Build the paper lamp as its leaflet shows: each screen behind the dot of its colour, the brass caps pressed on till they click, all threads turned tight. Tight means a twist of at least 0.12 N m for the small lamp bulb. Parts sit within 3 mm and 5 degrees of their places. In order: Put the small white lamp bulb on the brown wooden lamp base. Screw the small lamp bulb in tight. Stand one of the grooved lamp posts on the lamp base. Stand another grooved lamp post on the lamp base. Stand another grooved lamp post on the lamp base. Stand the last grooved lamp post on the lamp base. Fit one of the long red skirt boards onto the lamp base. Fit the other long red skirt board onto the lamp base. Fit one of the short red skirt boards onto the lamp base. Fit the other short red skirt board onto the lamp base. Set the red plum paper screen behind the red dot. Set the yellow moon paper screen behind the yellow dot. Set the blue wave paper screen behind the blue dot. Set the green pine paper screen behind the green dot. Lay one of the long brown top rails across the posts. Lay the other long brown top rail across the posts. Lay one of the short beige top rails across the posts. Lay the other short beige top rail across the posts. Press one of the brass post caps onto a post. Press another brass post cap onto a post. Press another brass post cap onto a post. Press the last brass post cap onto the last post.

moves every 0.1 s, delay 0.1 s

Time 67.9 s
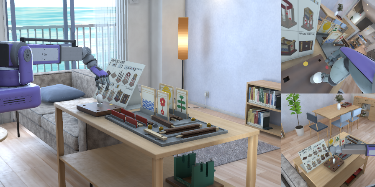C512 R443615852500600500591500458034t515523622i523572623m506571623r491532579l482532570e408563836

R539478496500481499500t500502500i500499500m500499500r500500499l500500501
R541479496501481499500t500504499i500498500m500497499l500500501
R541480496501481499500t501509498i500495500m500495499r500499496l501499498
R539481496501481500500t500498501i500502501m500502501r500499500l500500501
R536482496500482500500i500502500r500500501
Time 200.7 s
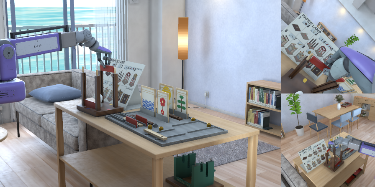C512 R445585863516599507577483562002t515538622i523556621m506555623r492530567l483530559e403541819

R499500497
hold
R500500499
R500500499
hold
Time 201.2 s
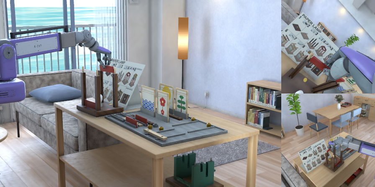C512 R445585862516599507577483562002t515538622i523556621m506555623r492530567l483530559e403542818

hold
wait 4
R500499499500499500500
R500499500501498500500
R501499499
R501499498501499501500
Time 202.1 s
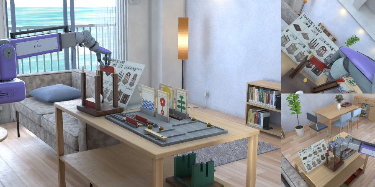C512 R445586863516598508576483563002t515538622i523556621m506555623r492530567l483530559e403542818

R500499498501500501500
hold
R499499499500501500500
R499499498500502500500
hold
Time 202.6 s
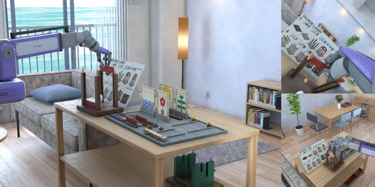C512 R445586863515599508576483563002t515538622i523556621m506555623r492530567l483530559e404542818

R500500498501501501500
R501500498501500501500
R501499498501499501500
R500499499501499500500
R500499499
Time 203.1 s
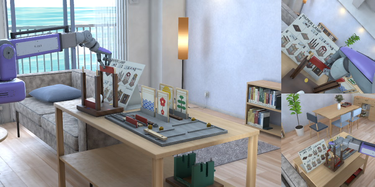C512 R445586862514599509577484562002t515538622i523556621m506555623r492530567l483530559e404542817

hold
hold
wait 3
R500499499499500501500t502507497m500497499r500500499l501501502
R501499499498500503500
R501499500498500503500
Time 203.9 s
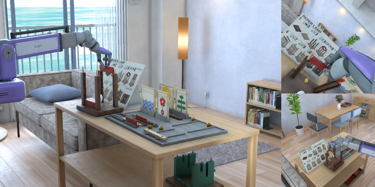C512 R445586862513599509577484562002t515538622i523556621m506556623r492530568l483531560e404542817

R502499500498500503500
R502500500497500504500
R502500500497500504500
R502500500497500504500
R502499499497500504500
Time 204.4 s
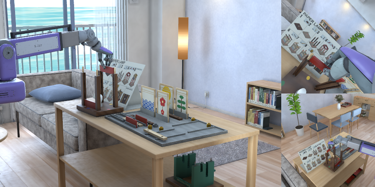C512 R445587863507600504578492563002t515538622i523556621m506555623r492530568l483531560e407541820

R502500499497500504500
R501500499497500504500
R501500500498500503500
R502501500498500503500
R502504500498500503500
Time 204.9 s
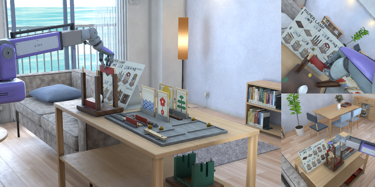C512 R446587863501600500578500563002t515538622i523556621m506555623r492530568l483531560e411539823

R501508499
R500513499
R500518498
R500525498
R500530498
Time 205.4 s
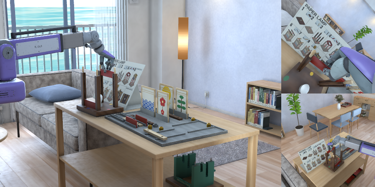C512 R446594863498600498578503563002t515538622i523556621m506555623r492530568l483531560e412543824

R500536499499500501500
R500539499
R500541499499500502500
R500541499499500502500
R501541499499500502500
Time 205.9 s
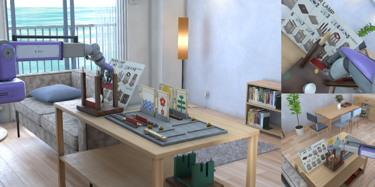C512 R446613863496600496578505563002t515538622i523556621m506555623r492530568l483531560e413558825

R501541499499500502500
R500538498
R499534498
R499526499
R500518499
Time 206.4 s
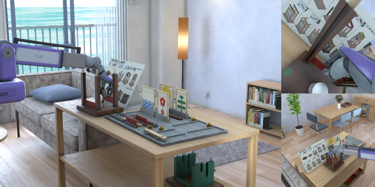C512 R446632863494600495577508563002t515538622i523555621m506555623r492530568l483531560e415574826

R500509499
hold
hold
R500499499499500500500
hold
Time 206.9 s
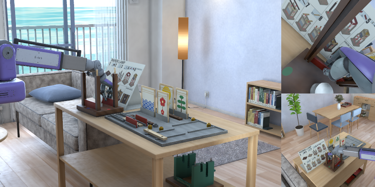C512 R446636863494600495578508563002t515538622i523555621m506555623r492530568l483531560e415578826

hold
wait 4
R500492498t501510497i499496499m500495498
R500486498t501512496i499495499m499494497r500500496l500500499
R500481499l500500498
R500480499i499495498m499493497
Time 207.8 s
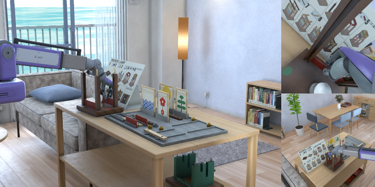C512 R446633863494600494578508563002t515538622i523555621m506555623r492530567l483531560e415576826

R499479499t502512495r500499497l501500499
R499479499501500500500
R500479499
R500480498501500499500
R500480498
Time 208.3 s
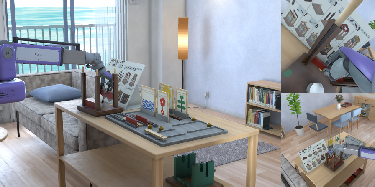C512 R446624863494600495578508563002t515539622i523556621m506555623r492529564l483531557e415568826

R499480499
R500480499501500499500
R500480499
R500480498
R500480498501500499500
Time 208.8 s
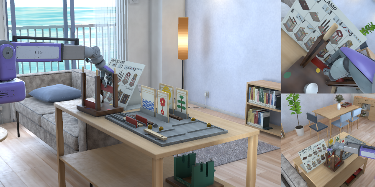C512 R446614863496600496578506563001t515539622i523556621m506555623r492529564l483531557e414560825

R500479499
R499479499
R499480499501500499500
R500480498
R500480498
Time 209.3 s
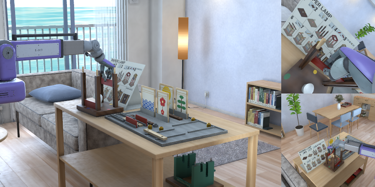C512 R446605864497600497578504563001t515539622i523556621m506555623r492529564l483531557e413553824

R500480499
R500480499
R500480499
R500479498
R500479498
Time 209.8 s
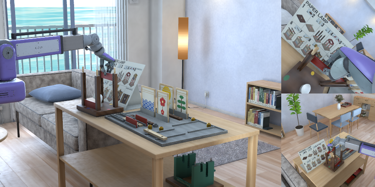C512 R446596864498600498578503563001t515539622i523556621m506555623r492529564l483531557e413545824

R500480499
R500480499t501511496l501500500
R500481499
R500482498
R500488498
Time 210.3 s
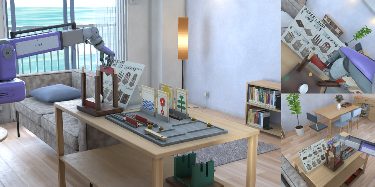C512 R446586864498600498578503563002t515539622i523556621m506555623r492529564l483531557e413537824

hold
R500498499
hold
hold
hold
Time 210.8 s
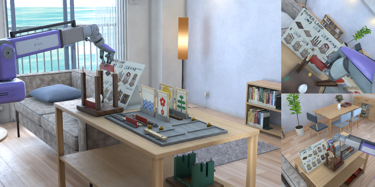C512 R446584863498600498578503563002t515539622i523556621m506555623r492529564l483531557e413535824

hold
Rt500510497m500494497
Rt500509497i500495499
Ri500496499m500495497
Rt500508497
hold
Ri499497499
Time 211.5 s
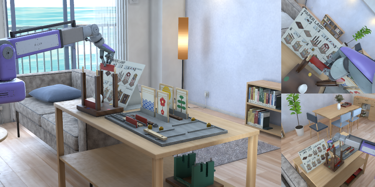C512 R446584863498600498578503563002t515538622i524555621m506555623r492529564l483531557e413535824

Rl501500501
Rt501508497m500495498l501500502
Rr499501500
hold
Rm499495498
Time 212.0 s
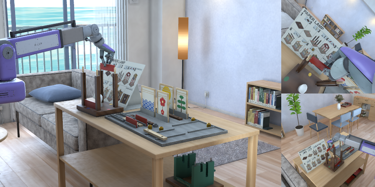C512 R446584863498600498578503563002t515538622i524555621m507555623r492529564l483531557e413535824

hold
hold
R499499498502501497500
R497499497503501494500
R496500496504501492500
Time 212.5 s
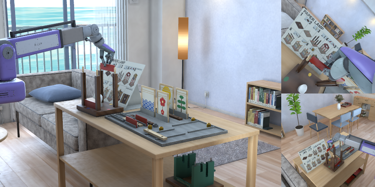C512 R446584863499600498578502563002t515538622i524555621m506555623r492529565l483531558e412535824

R496501496505501491500
R496501496505501492500
R496501497504501494500
hold
hold
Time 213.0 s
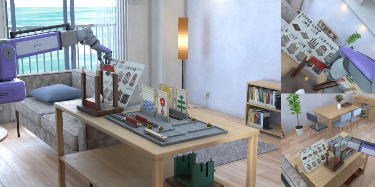C512 R445584863512599505578488561002t515538622i524555621m506555623r492529565l483531558e405540820

hold
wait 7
R501500499
R501501499
R501501498
R500500498
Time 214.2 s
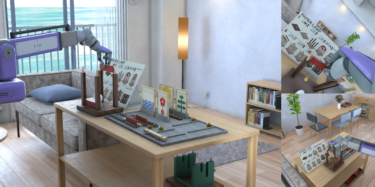C512 R445585863512599506578487561002t515538622i524555621m506555623r492529565l483531558e404540820

hold
R499499498
R498500497
hold
R499500498
R500500499
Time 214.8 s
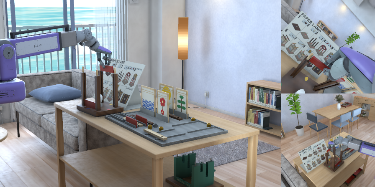C512 R445585862512599506578487561002t515538622i524555621m506555623r492529565l483531558e404541819

R501500499
R501500499
hold
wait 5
R500499499500499499500
R500498500500498499500
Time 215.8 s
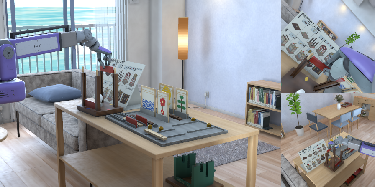C512 R445586862512599506578487561002t515538622i524555621m506555623r492529565l483531558e404541819

R501499500501498500500
R501499499
hold
hold
hold
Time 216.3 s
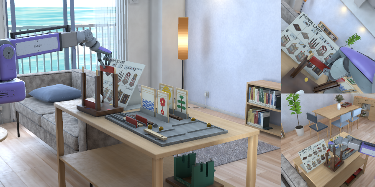C512 R445586863513599507577486562002t515538622i524555621m506555623r492529565l483531558e405541819

R499499498501502501500
hold
R500499498
R501499498501500500500
R501500498501499501500
hold
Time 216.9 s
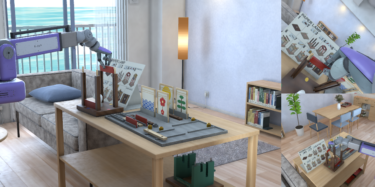C512 R445586863512599508578486561002t515538622i524555621m506555623r492529565l483531558e405541819

hold
Rt502508497m500496498
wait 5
R500499499499500501500
R500499499499500502500
R501499500498500503500
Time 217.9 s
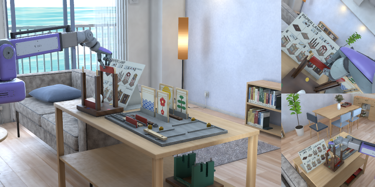C512 R445586863511599508578487561002t515538622i524555621m507555623r492529565l483531558e405541818

R502499499498500503500
R502500500497500503500
R502500500497500504500
R501500500497500504500
R502499499497500504500
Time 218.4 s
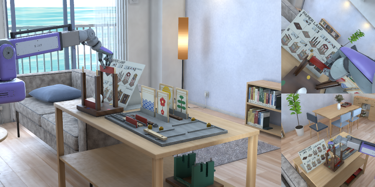C512 R445587863505600503578494562002t515538622i524555621m507555623r492529565l483531558e408540821

R502500500497500504500
R502500500498500504500
R501501500498500503500
R501501499498500503500
R501505499498500502500
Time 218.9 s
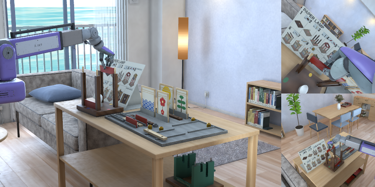C512 R446587863499600499579502562002t515538622i524555621m507555623r492529565l483531558e412539824

R501509499499500502500
R501515499
R501520499
R500526498
R500530498
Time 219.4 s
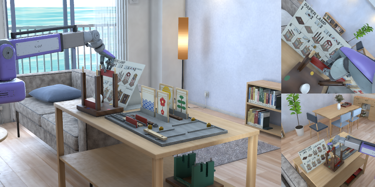C512 R446594864496600497579505562002t515538622i524555621m507555623r492529565l483531558e413543825

R499536498500501500500
R500538499
R500540499500501500500
R500540498500502500500
R499541498
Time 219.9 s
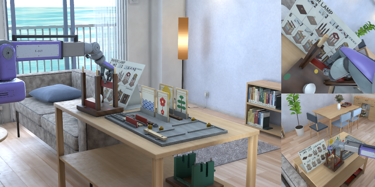C512 R446611864496600497579505561002t515538622i524555621m507555623r492529565l483531558e413558825

R499539499
R500536499500501500500
R500533499
R500525498
R500517498
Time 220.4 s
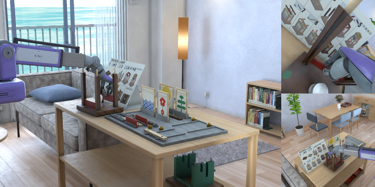C512 R446631864496600496580506559002t515538622i524555621m507555623r492529565l483531558e413574826

R500508498
hold
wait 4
Rt501504499i500499500m500498499l500500501
Rt500499500i500499500m500499500r500500501l500500501
Ri500501500m500501500r501500500l501500500
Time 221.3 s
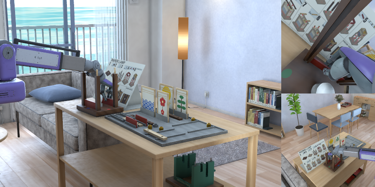C512 R446636863496600497580506559003t515538622i524555621m507556623r492529565l482531558e413578826

Rt500499500r500500499l501500500
Ri500501501m500501500r500500499
Rt500499500i500502501m500502500
R500499499t500495500i500505501m500505500r500500501
Rt500494500i500507502m500506500r499501506l500499504
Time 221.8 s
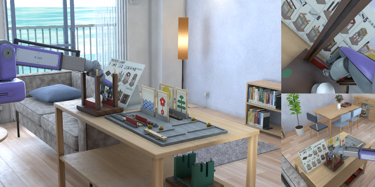C512 R446636863496600496580506559007t515536622i524557622m507558623r492529565l483531558e413578826

Rt500496500i500505501r499501507l500501508
Rl500501507
Rr500501503l500501504
Rr500501503l500501502
Rm499500500r500501503l500501502
Rl500501502
Rr500500503l500501505
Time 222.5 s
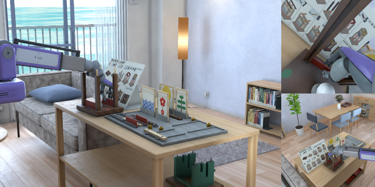C512 R446636863496600497580506559017t515531622i524563623m506564623r492531575l482532566e413578826

hold
Rl500501502
R500496499l500500501
R500484499
R500469499
